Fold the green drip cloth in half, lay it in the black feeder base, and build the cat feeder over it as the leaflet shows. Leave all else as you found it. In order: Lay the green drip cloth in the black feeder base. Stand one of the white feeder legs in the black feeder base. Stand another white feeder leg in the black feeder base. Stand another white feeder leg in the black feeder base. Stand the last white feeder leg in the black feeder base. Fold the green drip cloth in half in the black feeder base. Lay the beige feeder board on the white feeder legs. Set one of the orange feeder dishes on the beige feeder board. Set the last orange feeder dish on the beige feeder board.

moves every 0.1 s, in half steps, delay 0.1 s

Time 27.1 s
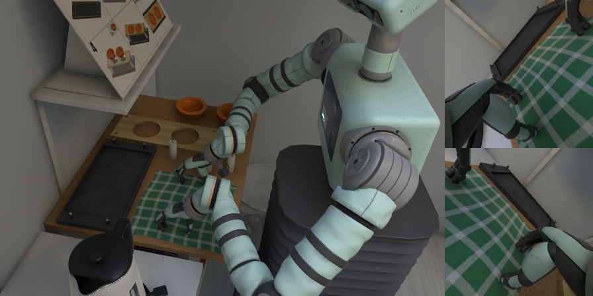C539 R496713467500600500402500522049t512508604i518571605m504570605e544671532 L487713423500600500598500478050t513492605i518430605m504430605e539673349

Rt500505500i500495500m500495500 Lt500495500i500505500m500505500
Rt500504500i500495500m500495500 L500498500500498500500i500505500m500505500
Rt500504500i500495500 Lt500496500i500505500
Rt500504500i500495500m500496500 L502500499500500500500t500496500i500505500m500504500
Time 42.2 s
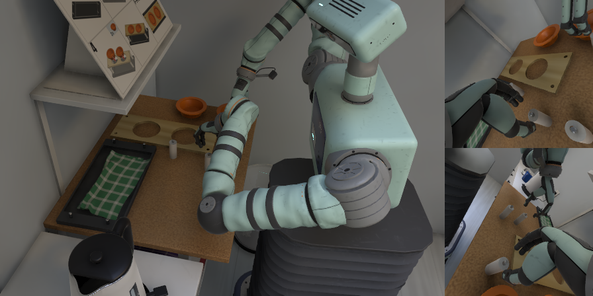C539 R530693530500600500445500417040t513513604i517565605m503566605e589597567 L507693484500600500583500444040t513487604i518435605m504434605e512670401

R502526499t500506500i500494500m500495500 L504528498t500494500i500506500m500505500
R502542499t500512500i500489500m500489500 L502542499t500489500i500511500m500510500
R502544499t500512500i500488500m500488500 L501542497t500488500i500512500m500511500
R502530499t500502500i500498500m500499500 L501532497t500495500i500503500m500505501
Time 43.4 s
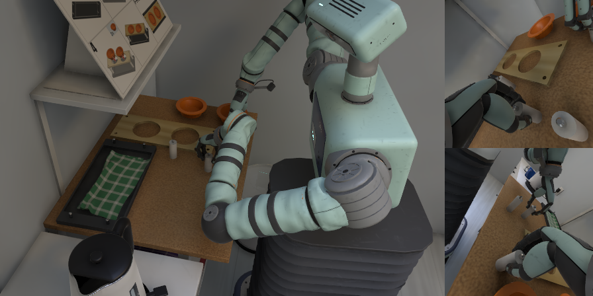C539 R530704530500600500445500417018t513524604i518555605m503555605e585606572 L507704484500600500583500444018t513475604i518445605m504445605e514675398

Rt501506499i499495499m500499500
R499488498 L501488497
R496470497 L498472496500498500500
R483458498500502500500 L483458493500494500500
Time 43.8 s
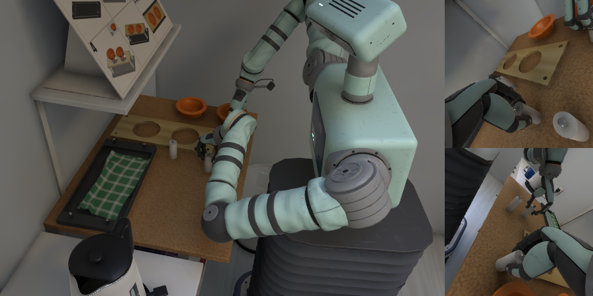C539 R529702531500600500444500417018t513524604i517555605m503555605e585606571 L507702484500600500583500444018t513476604i518445605m504445604e514675398

R458452498500504500500 L460452485500488500500
R434460499500504500500 L438460477500482500500
R413482499500506500500 L418480469500476500500e483476484
R402494498500508500500 L408494468500472500500e483480482
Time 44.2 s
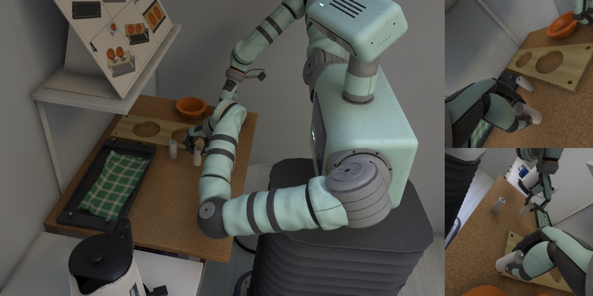C539 R518694531501600500442500418018t513524605i517555605m503555605e584605571 L496694480501600500589499454018t513476604i518445605m504445604e511671398

R400496499499508503500t500508498i500493498 L405498467500472500500e486482487
R399498498499508503500t500509497i500492498 L404496465499472503500
R395496495501508502500t501510497m501498499e427574499 L405494462499470503500e495490498
R395496491501508502500t501511497i500491498m501496499 L408496459501470502500e489480497
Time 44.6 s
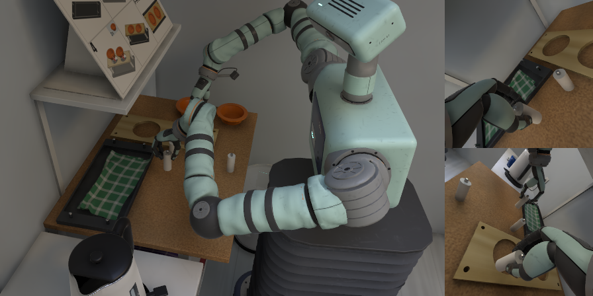C539 R495694531501600499438500422018t512524604i518555605m503555605e573623575 L474694473501600500597499474018t513476604i518445605m503445604e508666394

R395496482501508502500 L406498453501470502500e486472494
R397498473501508502500 L410496446501470502500e488476495
R400498465501508502500 L412496438501468502500e490480494
R405496458501508502500 L418496433499468503500e489480492
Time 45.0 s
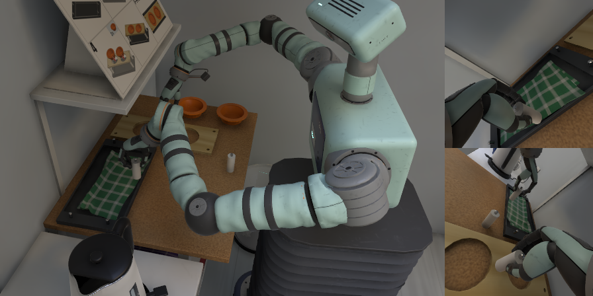C539 R471694527501600499433500426017t512524604i518555606m504554605e555636571 L453694462501600500600499498018t513476604i518445605m504445604e506662393

R409496453501508502500 L425496429499470503500
R411498452501506502500 L429496427501472502500
R412496450502506504500 L433496425500472500500
R414496451502508504500 L433496425498472501500
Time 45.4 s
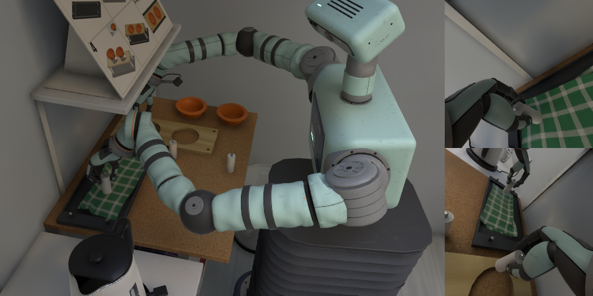C539 R451694517502600499429500430017t512524604i518555606m504554605e536643560 L436694447501600501598499521018t513476604i518445605m504445604e503658391

R417496451501508502500 L433496427499472503500
R431498460 L440496435499474503500
R452498469502504504500t502511497 L453496446501480502500
R474498482 L472496465501488502500
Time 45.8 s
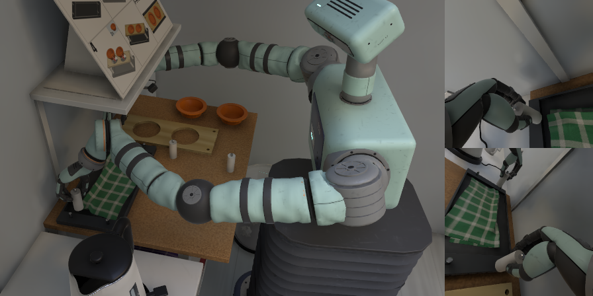C539 R434694508502600498426500433017t512524604i518555606m504554605e521645543 L421694432501600500592499540018t513476604i518445605m503445604e502652393

R492496493 L490496485498494501500
R501496497t502507498i499494498m500498499 L500494496
hold
L505496497
